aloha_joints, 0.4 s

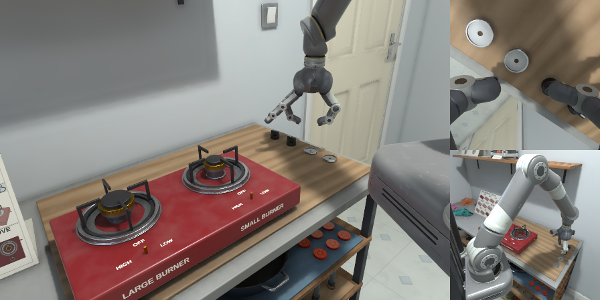R joints -12 31 -2 106 -9 50 -72, 582 108 938, 0 3 -100, 38 92 3, 49, tips 0 -37 159, 30 125 157, 0 35 161, -30 122 160. Torso joints 779. Base. Camera -275 455 1289, 90 -8 -43, -12 -99 -6
[-0.216, 0.545, -0.032, 1.847, -0.164, 0.866, -1.262, 0.32, 0.000, -0.037, 0.159, 0.030, 0.125, 0.157, 0.000, 0.035, 0.161, -0.030, 0.122, 0.160, 0.779, 0.000, 0.000, 0.000]

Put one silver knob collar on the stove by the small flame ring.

[-0.179, 0.643, -0.021, 1.840, -0.134, 0.750, -1.269, 0.32, 0.000, -0.037, 0.159, 0.030, 0.124, 0.156, 0.000, 0.034, 0.161, -0.030, 0.126, 0.156, 0.779, 0.000, 0.000, 0.000]
